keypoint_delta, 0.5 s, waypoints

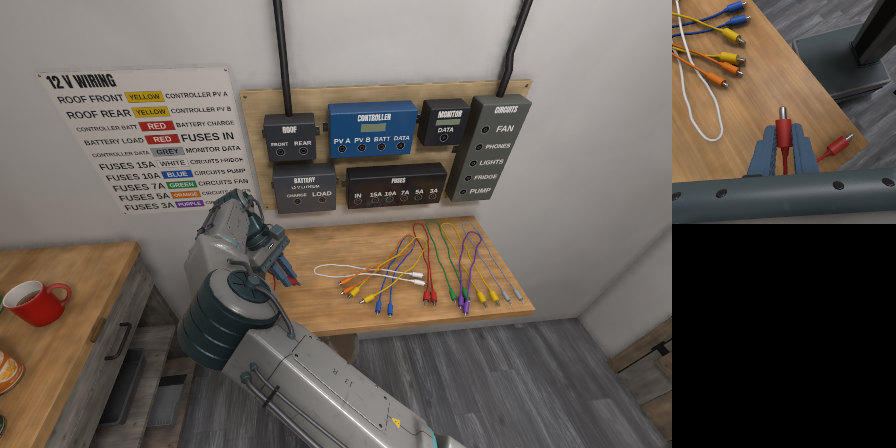R -119 625 468, 48 84 -23, -42 -1 -91, 15. Base. Head 15 43. Camera 1577, 0 68 73, 100 0 0

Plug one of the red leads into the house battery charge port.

R504463491486500582527500607 B500500500
